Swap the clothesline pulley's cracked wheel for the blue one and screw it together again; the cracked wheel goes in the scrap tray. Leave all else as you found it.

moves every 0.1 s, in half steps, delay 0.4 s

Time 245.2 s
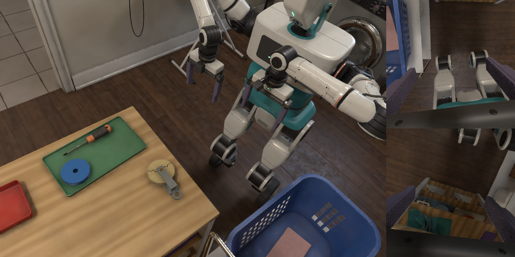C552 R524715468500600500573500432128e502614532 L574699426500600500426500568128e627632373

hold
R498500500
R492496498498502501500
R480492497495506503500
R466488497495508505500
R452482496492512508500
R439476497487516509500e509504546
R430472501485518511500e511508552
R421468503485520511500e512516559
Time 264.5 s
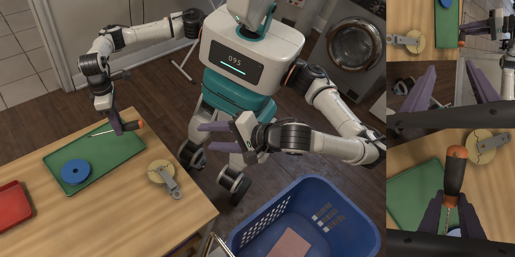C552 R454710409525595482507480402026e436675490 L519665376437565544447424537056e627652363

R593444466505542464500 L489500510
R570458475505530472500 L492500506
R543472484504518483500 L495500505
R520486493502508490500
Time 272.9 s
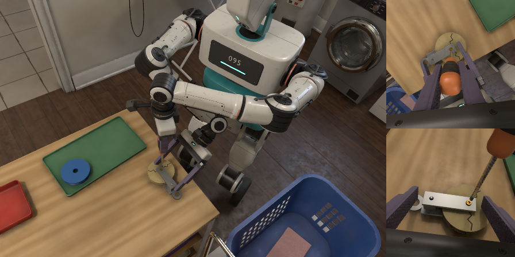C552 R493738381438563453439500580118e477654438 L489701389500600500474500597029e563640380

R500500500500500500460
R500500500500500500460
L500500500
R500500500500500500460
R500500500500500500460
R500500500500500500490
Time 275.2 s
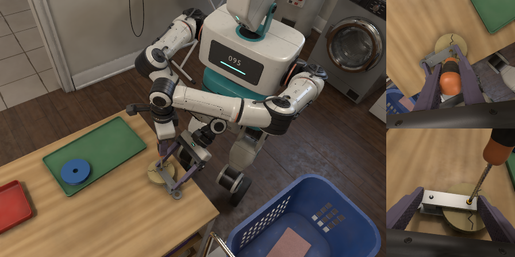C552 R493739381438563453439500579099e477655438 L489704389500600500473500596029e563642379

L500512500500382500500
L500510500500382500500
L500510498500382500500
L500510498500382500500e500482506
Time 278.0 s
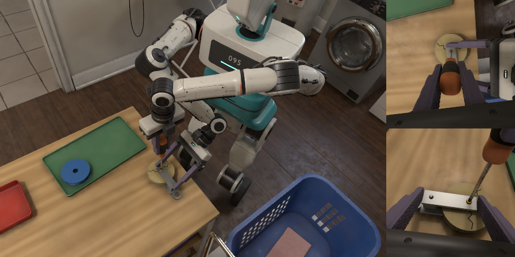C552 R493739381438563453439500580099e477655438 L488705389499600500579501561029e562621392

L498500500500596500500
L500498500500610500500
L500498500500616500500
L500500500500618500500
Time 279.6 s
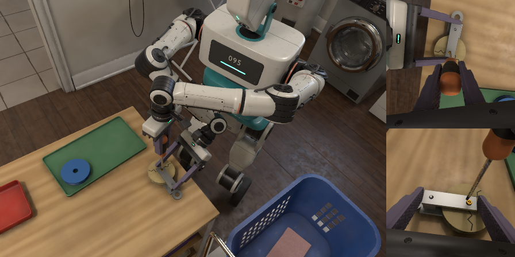C552 R493739381438563453439500580099e477654438 L489703389500600499437500423029e564634382

L500500500500618498500
L500500500500614500500e499508498
L500500500500602500500
L500498500500586500500
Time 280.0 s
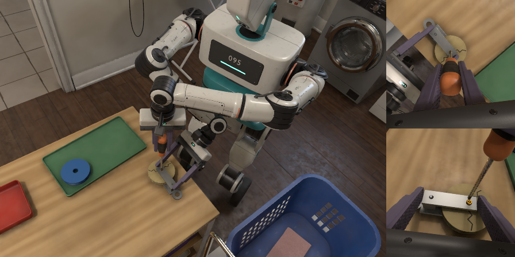C552 R493739381438563453439500579099e477655438 L489703389500600499400500502029e564638380

L500500500500550500500
L500500500500516500500
hold
L500500500500500500500
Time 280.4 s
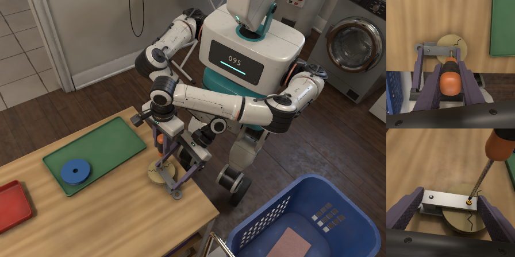C552 R493739381438563453439500580099e477655438 L489703389500600500433500574029e564640380

hold
L501504502
L503508503
L503512503
L502516500500494500500
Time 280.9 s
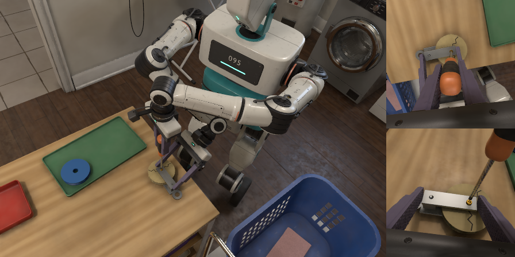C552 R493739381438563453439500580099e477655438 L489703389500600500444500583029e563641379

L500512500500458500500
L500512500500420500500
L500512500500396498500
L500512500500386498500e499488506
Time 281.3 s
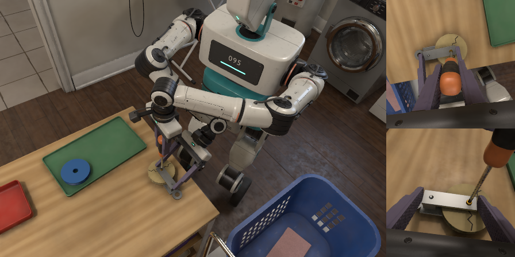C552 R493739381438563453439500580099e477655438 L489705389499600500444500583029e564642379

L500512498500382500500e501486504
L500512498500382500500e501488504
L500512498500382498500e498488508
L500512498499380498500
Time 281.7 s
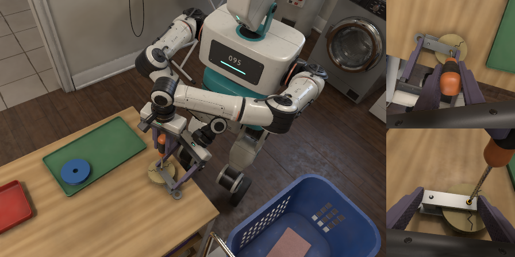C552 R493739381438563453439500580099e477655438 L489705390499600500406500534029e564641379

L502512499499380498500
L502512499499382498500
L502512499499382498500
L502512499499380498500
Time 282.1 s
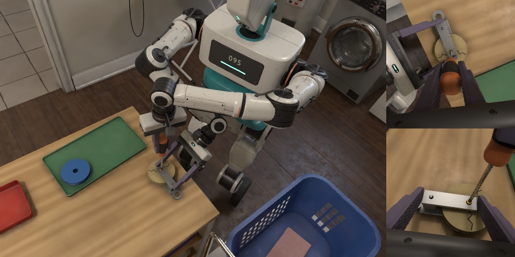C552 R493739381438563453439500580099e477655438 L489704390499600500414500448029e564637381

L502512499499380496500
L502512499501382496500e494482515
L504512499501382496500
L504512499499382496500
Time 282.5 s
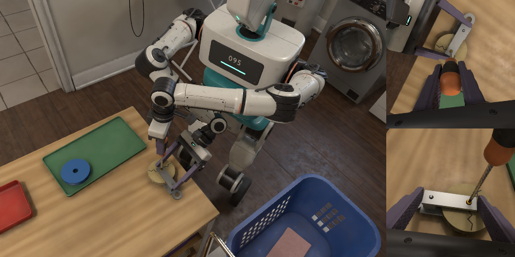C552 R493739381438563453439500579099e477655438 L489704390499600500487500401029e564634382

L504512501499382496500
L504512501501380496500
L504512501501380496500
L504512501501382496500e492480523
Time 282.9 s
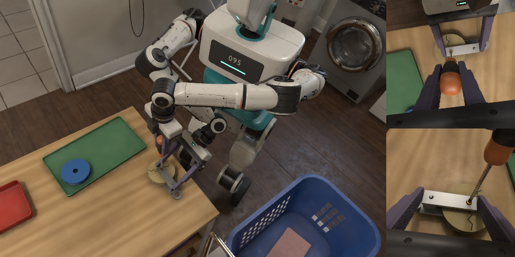C552 R493739381438563453439500579099e477655438 L489704389499600501569501428029e564629384

L503512503501390496500
L503512503501404496500
L503512503500442498500
L503512503500480498500
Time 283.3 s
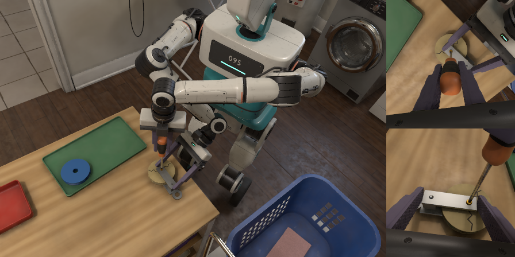C552 R493739381438563453439500580099e477655438 L489704389499600500600501509029e564625388

hold
hold
L502500500503510497500
L502490500503526497500
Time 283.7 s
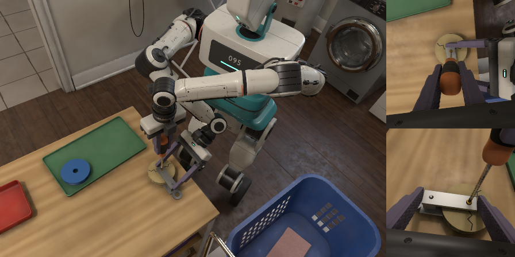C552 R493739381438563453439500580099e477655438 L489704389498600500579501561029e563621391

L502490500500552498500
L501494502500576500500
L500498500500596500500
L499500498500610500500
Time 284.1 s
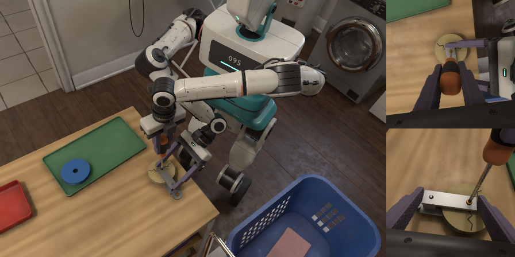C552 R493739381438563453439500580099e477655438 L489704389499600500582500557029e563621391

L500500500500616500500
L500500500500616500500e501516488
L500500500500616500500
L500500500500618500500
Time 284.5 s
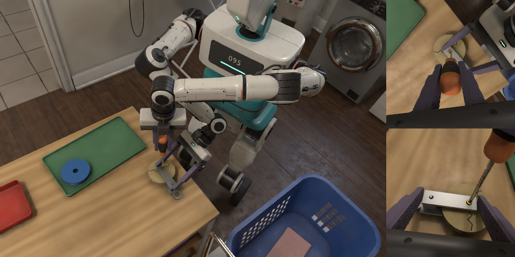C552 R493739381438563453439500580099e477655438 L489703389500600501600500498029e564624389

L500500500500618500500
L500500502500618500500
L500500502500618500500
L500500500500616500500e498512493
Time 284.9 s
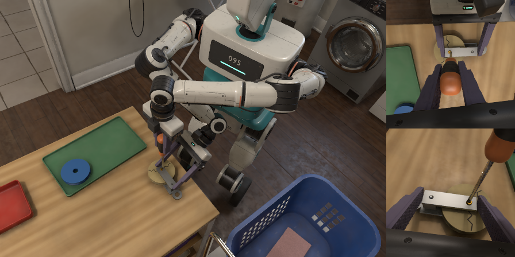C552 R493739381438563453439500580099e477655438 L489703389501600500561500421029e564629386

L500500500500616498500
L500500500500618500500
L500500500500618500500
L500500500500618498500
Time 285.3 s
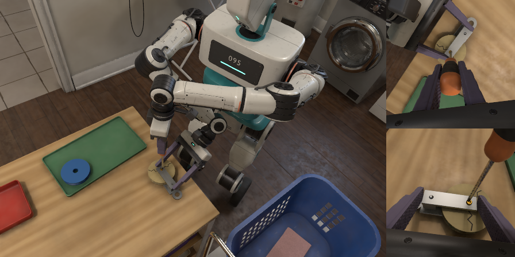C552 R493739381438563453439500580099e477655438 L489703389500600499476499403029e564633383

L500500500500618498500
L500500500500616500500
L500498500500616500500e501508496
L500500500500616500500
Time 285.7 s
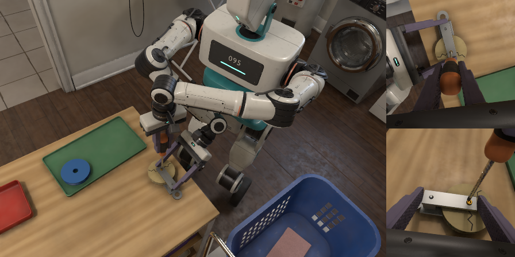C552 R493739381438563453439500580099e477655438 L489703389500600499409499458029e564636381

L500500500500604500500
L500502500500586500500
L500512502500550500500
L500520500500510500500
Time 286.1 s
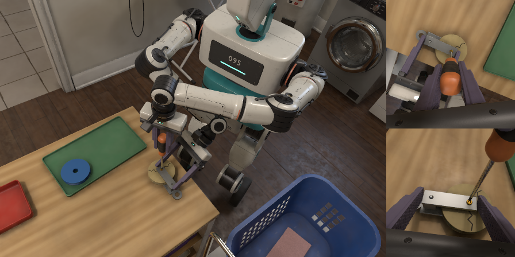C552 R493739381438563453439500580099e477655438 L489703389499600500410499544029e564640379

L500514500500460500500
L500512500500420498500
L500512500500396498500e499488506
L500512500500384500500
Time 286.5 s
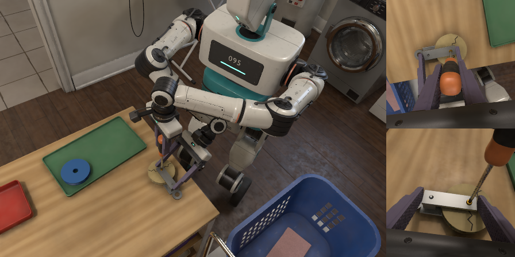C552 R493739381438563453439500580099e477655438 L489704389499600500444499583029e564642378

L500512498498380500500
L500512498500380498500
L500512498500380498500
L502512499498380500500
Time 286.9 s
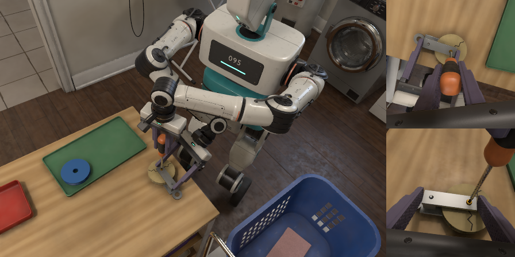C552 R493739381438563453439500580099e477655438 L489704389499600500406499535029e564641379

L502512499499380498500e502482509
L503512497500380498500
L503512497499380498500
L502512499499380498500
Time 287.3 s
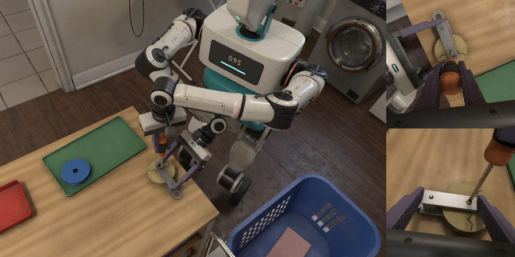C552 R493739381438563453439500579099e477655438 L489704390499600500414499448029e564638380

L502512499499380496500
L502512499499382496500
L504512499499382498500e497480514
L504512499500380498500e498478514
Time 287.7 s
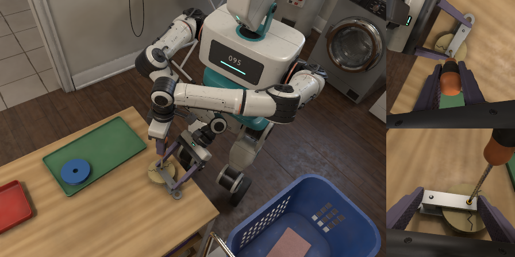C552 R493739381438563453439500580099e477655438 L489704389499600500487500401029e564634382

L504512499501380496500e496482516
L504512501501380496500e494484517
L504512501501380496500e494484517
L504512501501382496500
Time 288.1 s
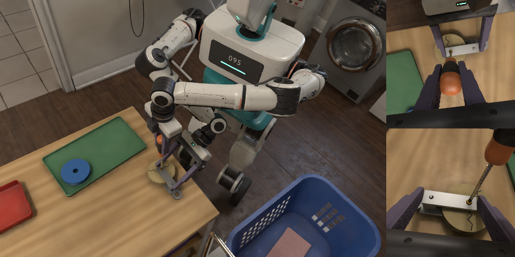C552 R493739381438563453439500580099e477655438 L489704389499600500569501427029e564630384

L504512501501388496500
L503512503501402496500
L503512503500440498500
hold
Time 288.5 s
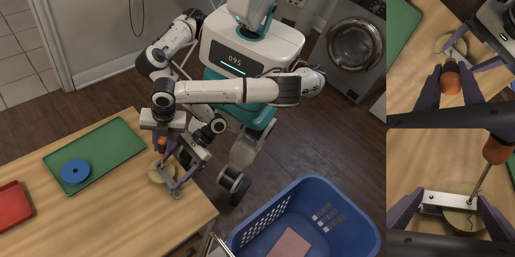C552 R493739381438563453439500580099e477655438 L489704389499600501600501508029e564626387

L502512500
hold
L502510500
L502500500500510498500
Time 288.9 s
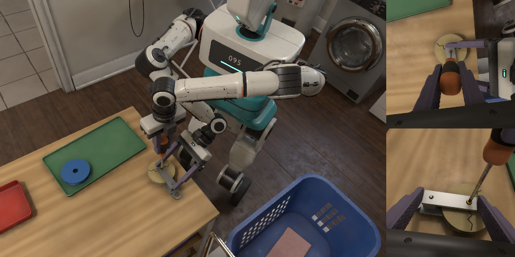C552 R493739381438563453439500580099e477655438 L489704389499600500579501561029e564622390

L502490500503524497500
L502488500502550499500
L502494500500574500500
L500500500500596500500
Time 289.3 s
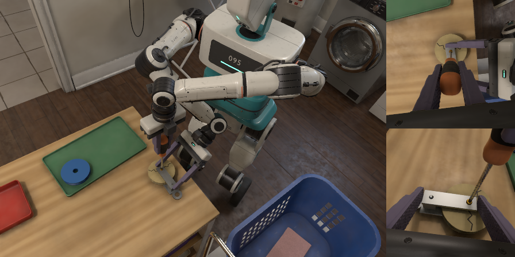C552 R493739381438563453439500580099e477655438 L489704389499600500580501560029e563622390

L500500500500610500500
L500500500500616500500
L500500500500618500500e498514491
L498500500500618500500
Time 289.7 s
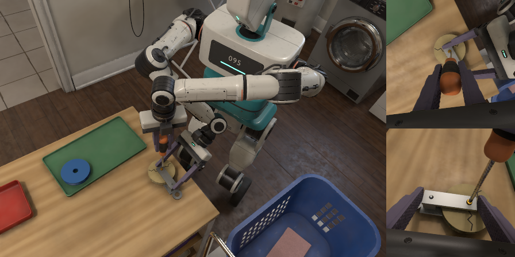C552 R493739381438563453439500580099e477655438 L490703389500600501598500519029e564624389

L498500500500616500500
L500500500500616500500
L500498500500618500500
L500500500500618500500
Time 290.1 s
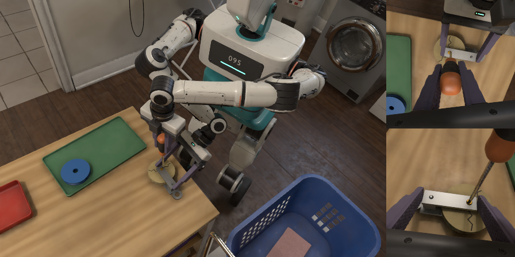C552 R493739381438563453439500580099e477654438 L489703389501600501577499436029e563628386

L500500500500618500500
L500500500500618500500
L500500500500616500500e501510494
L500500500500616498500
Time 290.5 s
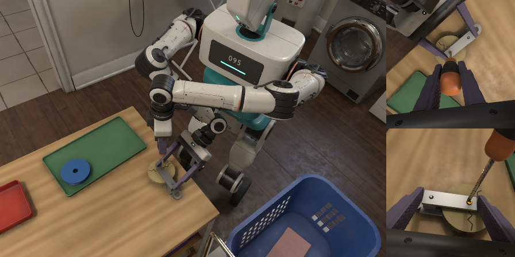C552 R493739381438563453439500580099e477655438 L489703389501600499498499400029e563632383

L500500500500618500500
L500500500500618500500
L502500500500618498500
L500500500500618498500
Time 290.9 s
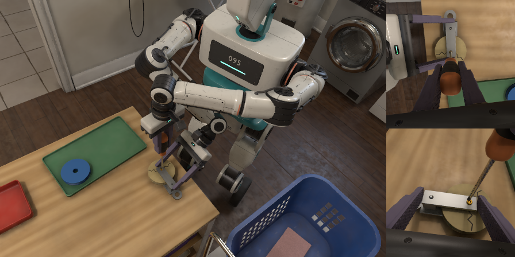C552 R493739381438563453439500580099e477655438 L489703389500600499421499439029e564636381

L500500500500614500500
L500500500500602500500
L500502502500586500500e500504498
L500512502500550500500
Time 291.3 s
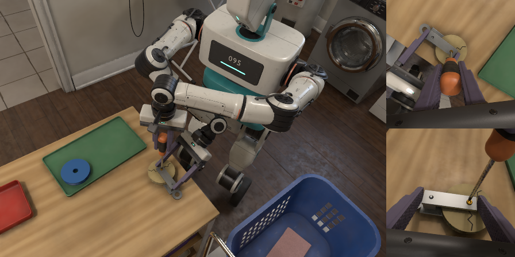C552 R493739381438563453439500580099e477655438 L489703389499600499403499524029e564639380

L500518500500510500500
L500514500500462500500
L500512500500420500500
L500512500500396500500
